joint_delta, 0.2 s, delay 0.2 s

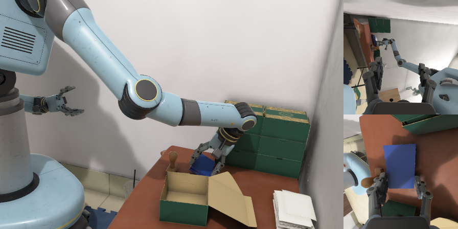R joints 36 41 56 62 -98 -49, 450 -491 34, -13 45 -88, 41 -79 -46, 65. L joints -13 3 99 116 -78 -29, 301 61 147, 33 -90 29, -11 27 96, 84. Torso joints 102. Camera -276 -1034 547, 67 65 -35, 71 -70 6

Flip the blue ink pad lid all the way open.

R356522730445621626484
